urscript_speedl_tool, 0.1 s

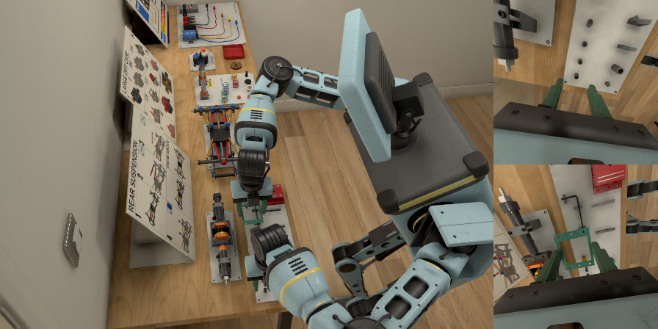R 18 1052 800, 1 100 1, 99 -1 13, 59. L 57 1096 584, 0 100 0, 99 0 13, 46. Base. Camera 1147, 0 73 68, 100 0 0

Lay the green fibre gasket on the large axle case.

speedl(in_tool([-0.085, -0.219, -0.003, 0.00, 0.00, 0.00]), a=5) # right
rq_move(132) # right
speedl(in_tool([0.000, 0.000, 0.000, 0.00, 0.00, 0.00]), a=5) # left
rq_move(148) # left
set_base([0.000, 0.000, 0.00])
